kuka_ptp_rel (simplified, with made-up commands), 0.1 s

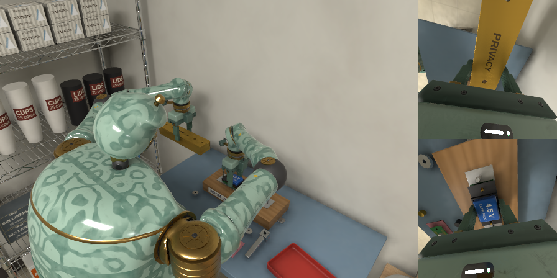R joints 99 1 -102 63 -113 96 -58, 549 15 919, -1 0 -100, 100 -1 -1, 49. L joints 100 48 -83 89 133 -122 -6, 539 286 1024, 0 1 -100, 100 0 0, 60. Torso joints 301. Base. Camera -195 -528 1714, 62 56 -55, 67 -74 -1

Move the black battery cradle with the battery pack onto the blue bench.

R: PTP_REL {A1 0.24, A2 0.09, A3 0.04, A4 0.21, A5 0.07, A6 0.17, A7 0.02}
R: GRIP(42.4)
L: PTP_REL {A1 0.01, A2 0.04, A3 0.00, A4 0.06, A5 0.01, A6 0.01, A7 0.02}
L: GRIP(49.5)
